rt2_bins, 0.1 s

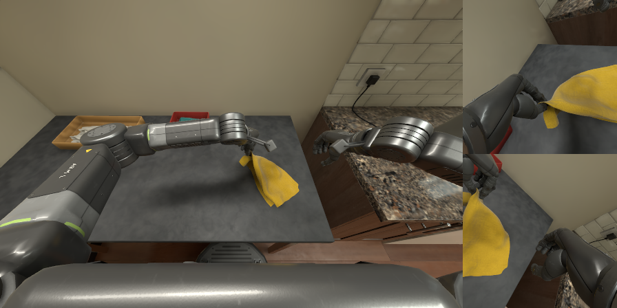R 374 -303 172, 0 0 -100, 99 14 0, 32, tips 15 24 124, 21 70 126, 4 70 126, -13 71 122, -27 73 109. L 437 -69 122, 0 0 -100, -87 49 0, 0, tips 15 -38 125, 22 -51 126, 9 -51 127, -12 -47 122, -27 -49 109. Base. Head 0 53. Camera 67 -2 593, 60 0 -80, 0 -100 0

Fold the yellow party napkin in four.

0 128 128 128 128 128 128 171 128 128 128 128 128 128 128 128 128 128 128 128 128 128 128 128 129 128 128 128 128 255 128 128 128 128 128 128 128 128 128 128 128 128 128 128 128 128 128 128 128 128
